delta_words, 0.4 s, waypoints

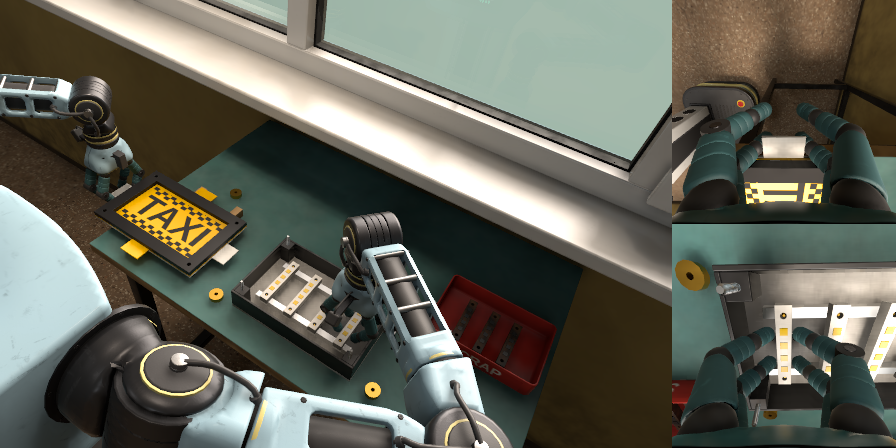R 97 699 443, 0 100 0, -84 0 55, 18, tips 19 -17 130, 19 17 130, -19 17 130, -19 -17 130. L -392 717 745, 0 100 0, 54 0 84, 25, tips 19 20 131, 19 -20 131, -19 -21 131, -19 20 131. Base. Camera 731, 7 72 69, 100 -10 0

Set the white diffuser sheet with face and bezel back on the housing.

R up 8 ccw 1 open 9t500496501i500505501m500505501r500496500 L right 0 tipaway 0 open 1t500500500i500500500m500504499r500497499 B500500500
